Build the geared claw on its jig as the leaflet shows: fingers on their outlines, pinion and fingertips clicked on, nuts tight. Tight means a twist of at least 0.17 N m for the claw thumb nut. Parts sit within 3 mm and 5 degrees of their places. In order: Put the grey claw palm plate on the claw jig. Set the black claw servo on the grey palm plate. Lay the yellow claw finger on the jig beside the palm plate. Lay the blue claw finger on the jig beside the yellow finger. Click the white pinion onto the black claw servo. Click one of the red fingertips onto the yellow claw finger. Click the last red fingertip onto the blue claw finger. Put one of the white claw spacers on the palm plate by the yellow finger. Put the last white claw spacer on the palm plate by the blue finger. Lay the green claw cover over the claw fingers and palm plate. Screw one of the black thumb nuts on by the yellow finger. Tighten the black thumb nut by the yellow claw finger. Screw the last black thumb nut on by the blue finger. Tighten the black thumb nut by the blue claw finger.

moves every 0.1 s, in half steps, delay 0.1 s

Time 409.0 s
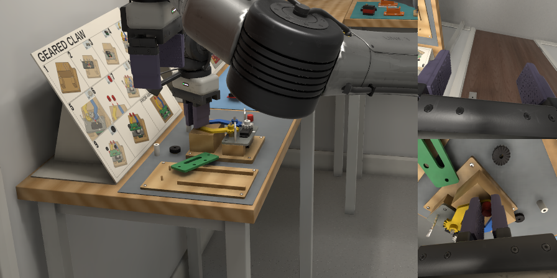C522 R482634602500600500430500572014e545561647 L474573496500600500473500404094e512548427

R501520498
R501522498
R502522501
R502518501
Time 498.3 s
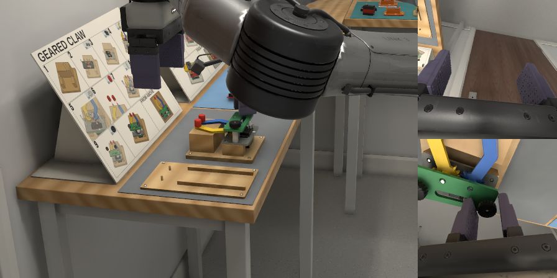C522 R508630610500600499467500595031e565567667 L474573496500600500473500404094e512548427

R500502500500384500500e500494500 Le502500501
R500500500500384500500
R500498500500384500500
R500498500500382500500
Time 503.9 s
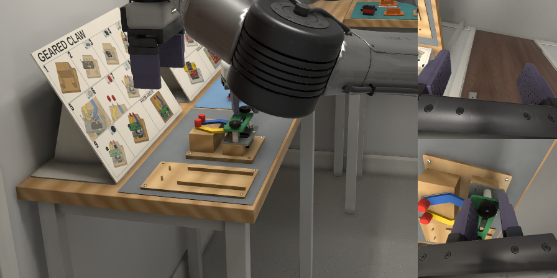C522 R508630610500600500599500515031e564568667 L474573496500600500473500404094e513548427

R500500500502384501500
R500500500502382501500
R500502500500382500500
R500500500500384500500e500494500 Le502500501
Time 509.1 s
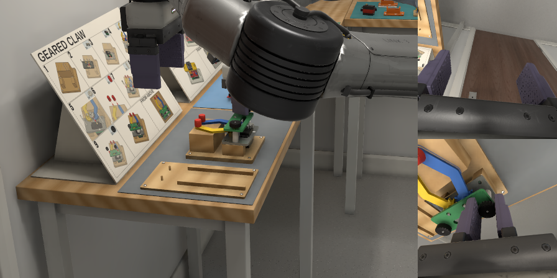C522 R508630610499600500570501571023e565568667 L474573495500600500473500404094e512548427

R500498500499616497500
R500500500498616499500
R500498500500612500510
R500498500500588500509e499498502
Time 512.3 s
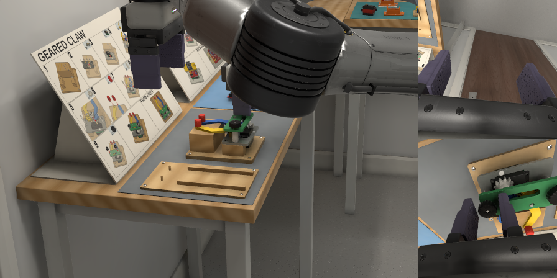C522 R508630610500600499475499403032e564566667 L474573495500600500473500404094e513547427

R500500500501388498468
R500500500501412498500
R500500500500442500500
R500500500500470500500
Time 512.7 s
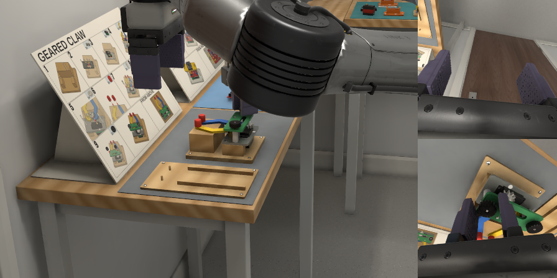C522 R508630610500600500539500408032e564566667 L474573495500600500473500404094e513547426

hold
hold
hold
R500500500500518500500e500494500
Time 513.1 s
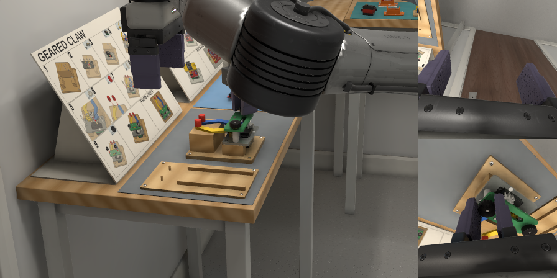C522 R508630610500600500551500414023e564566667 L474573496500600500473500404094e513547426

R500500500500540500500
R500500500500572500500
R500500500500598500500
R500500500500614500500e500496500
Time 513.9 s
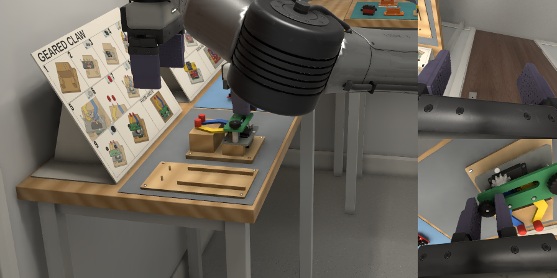C522 R508630610500600500441500420023e564566667 L474573496500600500473500404094e513547426

R500500500500618500500
R502500501500618500500
R500500500500616500500
R500500500498616499500e500496500
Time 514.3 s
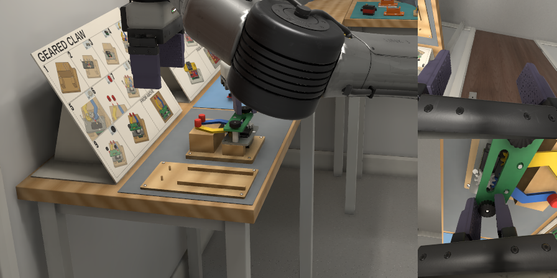C522 R508630610500600500401500490023e564566667 L474573495500600500473500404094e513548427

R500500500498616499500
R500500500499616502500
R500500500500616500500
R500500500500616500500
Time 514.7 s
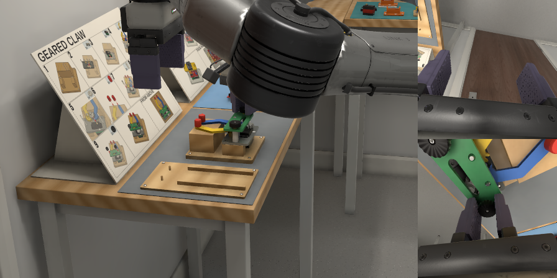C522 R508630610499600500424500565023e564566667 L474573496500600500473500404094e513548427

R500500500498618499500e500502500
R500498500499618502500
R500498500499616502500
R500500500500616500500e502500501
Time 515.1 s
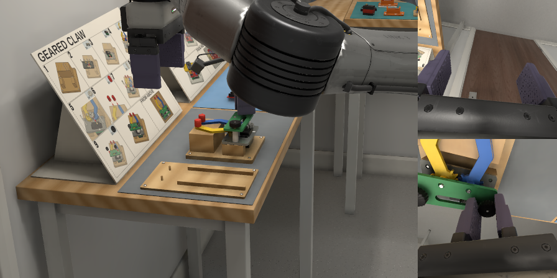C522 R508630610499600500497500600023e564567667 L474573496500600500473500404094e513547426

R500500500498616499500
R500498500498616499500
R500498500499616502500
R500500500500618500500e499500502
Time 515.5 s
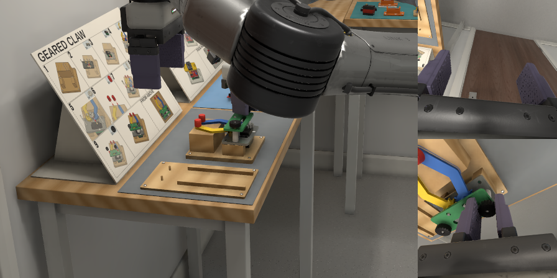C522 R508630610500600500571500571023e564568667 L474573496500600500473500404094e513548427

R500500500498618499500
R500498500498618499500
R500498500500612500510e501500503
R500500500500588500508
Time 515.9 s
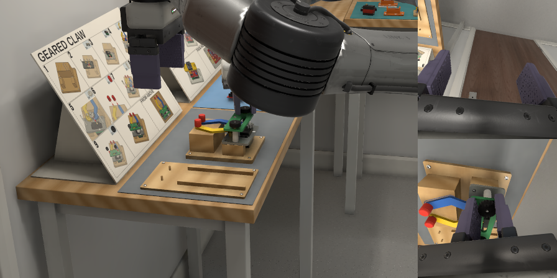C522 R508630610500600500600500496023e564568667 L474573496500600500473500404094e513547426

R500500500500556500500
R500498500500512500500
R500500500500472500500
R500500500500430500500
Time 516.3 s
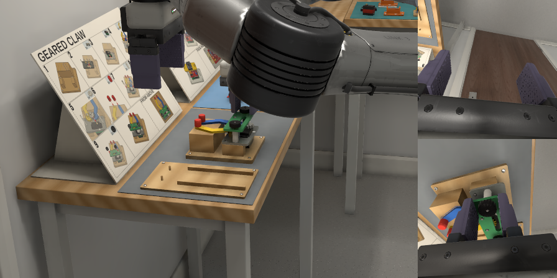C522 R508630610500600500595500468031e564568667 L474573496500600500473500404094e513547427

R500500500500402500500e499496502
R500500500500386500500
R500500500500384500500
R500500500500384500500e499496502
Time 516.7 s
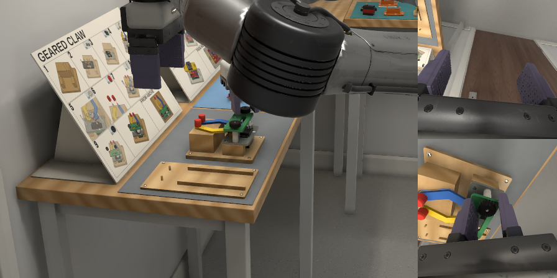C522 R508630610500600500594500535031e564568667 L474573496500600500473500404094e513547427

R500500500500384500500
R500500500502384501500
R500500500502382501500e500494500 Le500502500
R500500500500384500500
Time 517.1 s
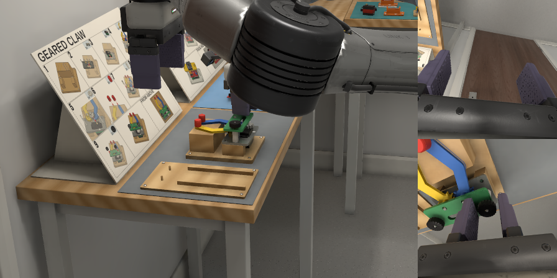C522 R508630610499600500538500592031e564568667 L474573496500600500473500404094e513547426

R500500500500384500500
R500500500500384500500
R500500500500382500500e500494500 Le500502500
R500500500500384500500
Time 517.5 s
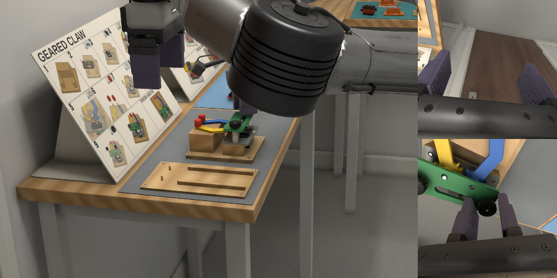C522 R508630610500600500459500591031e564567667 L474573496500600500473500404094e513547426

R500500500500384500500
R500500500500384500500
R500500500502384501500e500494500
R500500500502384501500
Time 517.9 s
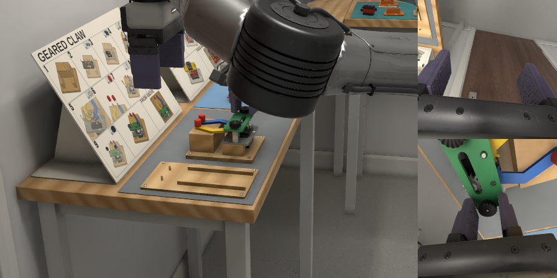C522 R508630610500600499409500541031e564567667 L474573496500600500473500404094e513548427

R500498500500384500500
R500500500500382500500
R500500500500384500500e500496500
R500500500500384500500
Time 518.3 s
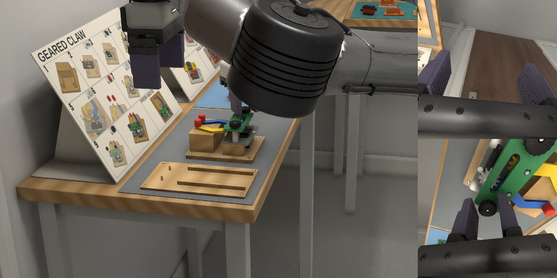C522 R508630610500600500412499452031e564566667 L474573496500600500473500404094e513548427

R500500500500384500500
R500502500502384501500
R500500500502384501500e500494500
R500500500502382501500
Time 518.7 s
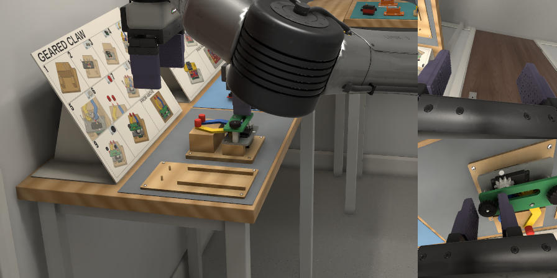C522 R508630610500600500475500403031e564566667 L474573496500600500473500404094e513547426

R500498500500388500469
R500500500501412498500
R500500500500442500500
R500500500500470500500
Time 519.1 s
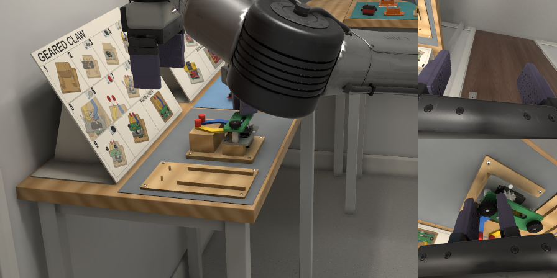C522 R508630610500600500543500410024e564566667 L474573496500600500473500404094e513548427

hold
hold
hold
R500500500500518500500
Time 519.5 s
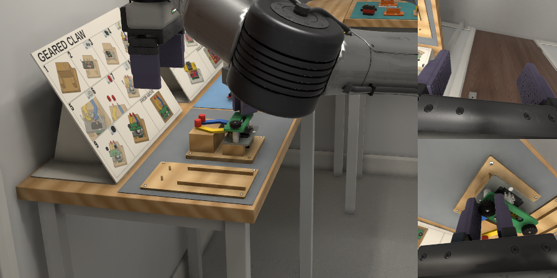C522 R508630610500600500551500414023e564566667 L474573496500600500473500404094e513548427

R500500500500540500500e500494500
R500500500500572500500
R500500500500598500500
R500500500500612500500
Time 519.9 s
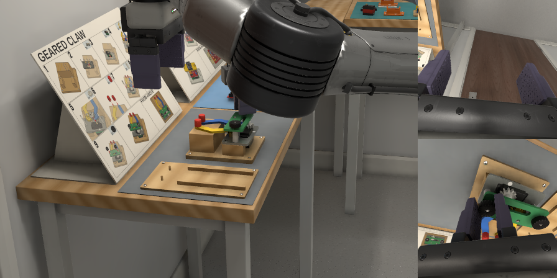C522 R508630610500600500517500401023e564565667 L474573496500600500473500404094e513548427

R500500500500614500500e500498500
R500500500498614499500
R500500500498614499500
R500500500498616499500
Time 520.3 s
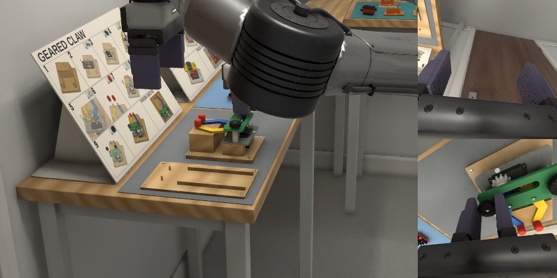C522 R508630610500600500441500419023e564565667 L474573495500600500473500404094e513548427

R500500500500616500500e500498500
R500500500500616500500
R500500500499614502500
R500500500499614502500
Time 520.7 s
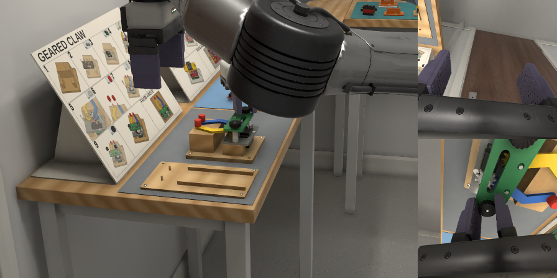C522 R508630610500600500403500477023e564566667 L474573495500600500473500404094e513547427

R500500500500614500500e500498500
R500500500498616499500
R500500500498616499500
R502500501499616502500
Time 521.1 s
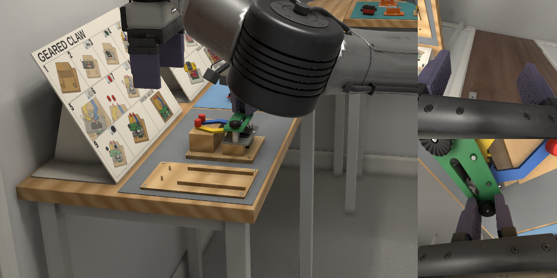C522 R508630610500600500423500563023e564566667 L474573496500600500473500404094e513547426

R502500501500616500500e502498501
R500500500498616499500
R500500500498616499500
R500500500500616500500
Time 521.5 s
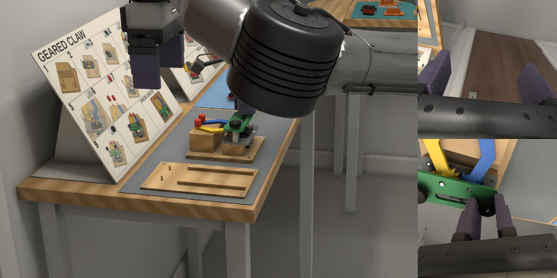C522 R508630610499600499493501600023e564567667 L474573496500600500473500404094e513548426

R500500500500614500500e502498501
R500500500500610500500
R500500500500600500500
R500500500498564499500
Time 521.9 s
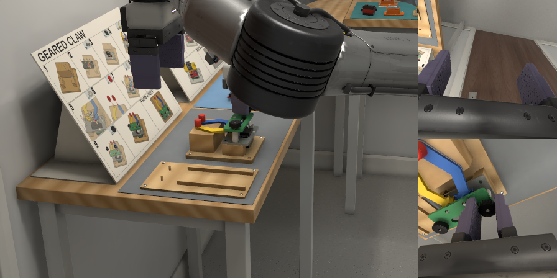C522 R508630610499600500564500577023e564567667 L474573496500600500473500404094e513548427

hold
R500500500500506500500
hold
hold
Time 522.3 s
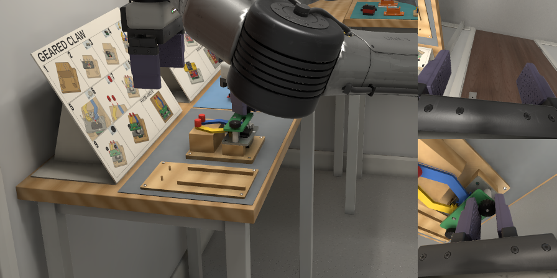C522 R508630610499600500578501563023e564568667 L474573496500600500473500404094e513548427

R500500500500532500500
R500500500500564500500
R500500500500580500500e499498502
R500500500500574500500
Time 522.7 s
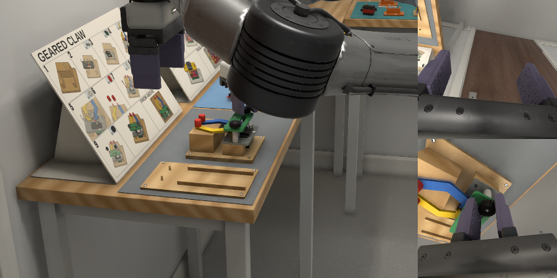C522 R508630610499600500592500539023e564568667 L474573496500600500473500404094e513548427

R500500500500550500500
hold
hold
hold
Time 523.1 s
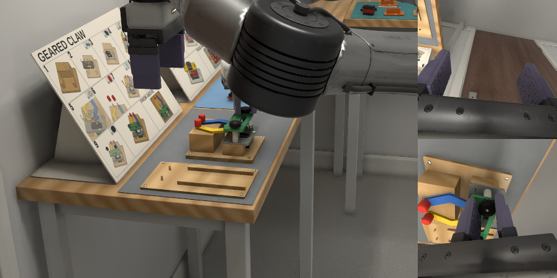C522 R508630610499600500599500512023e564568667 L474573496500600500473500404094e513547426

R500500500500502500510
R500500500500502500508
hold
hold
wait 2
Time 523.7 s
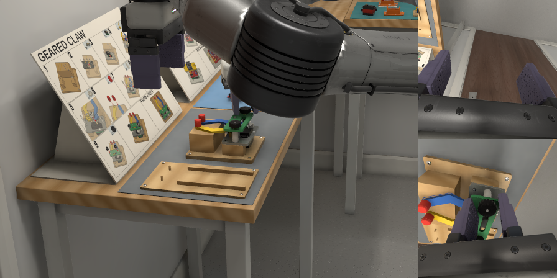C522 R508630610499600500599500512031e564568667 L474573496500600500473500404094e513547426

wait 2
R499484502
R496464503500500500529
R484436505
R471418510
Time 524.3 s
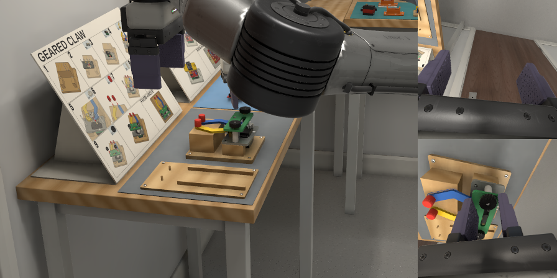C522 R507625610499600500599501512031e565567667 L474573495500600500473500404094e513547426

R455404514e490448488
R452404516e486452484
R457424514e486466484
R468450511e488480488
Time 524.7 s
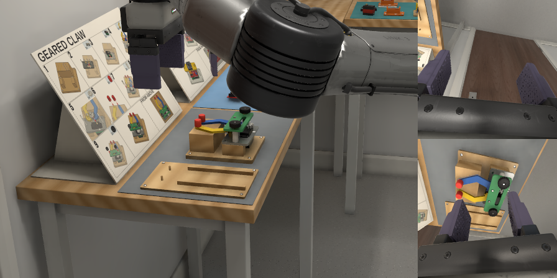C522 R499606613499600500599501512058e563558665 L474573496500600500473500404094e513548427

R482478505e493490492
Re496496496
hold
hold
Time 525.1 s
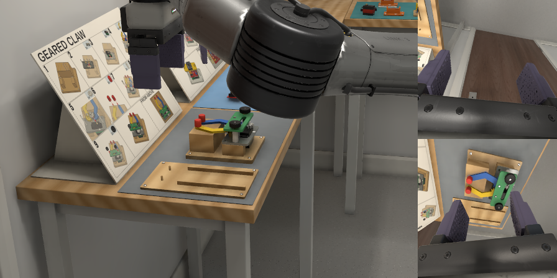C522 R496602614500600500599500512060e561555663 L474573496500600500473500404094e513548427

hold
hold
hold
hold
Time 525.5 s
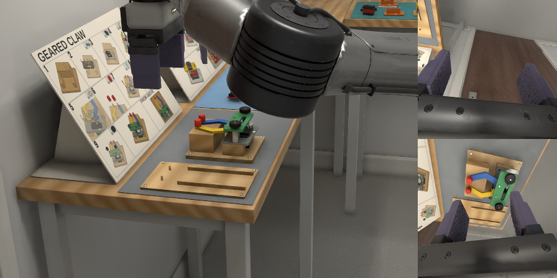C522 R496602614499600500599500512060e561555663 L474573496500600500473500404094e513548427

hold
hold
